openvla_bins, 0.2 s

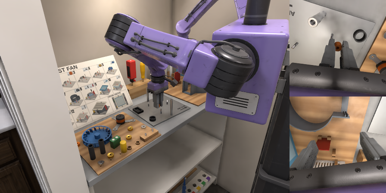R 224 -192 1170, 5 90 44, -55 39 -74, 94. L 66 39 956, 4 90 43, -74 31 -59, 16. Base. Camera 522, -5 -90 -44

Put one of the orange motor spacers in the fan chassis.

128 128 128 128 128 128 255 147 111 156 128 128 128 0 128 128 128
